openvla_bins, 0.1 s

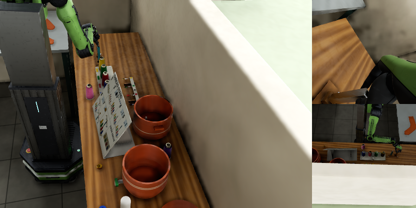R -447 -465 2161, 32 61 73, -26 -68 68, 6, tips 15 31 124, 15 61 126, 6 43 74, -10 40 66. Camera 1316, 9 -72 -69

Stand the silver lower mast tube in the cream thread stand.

127 127 128 128 128 128 0 128 127 127 127 129 127 128 128 128 128 128 128
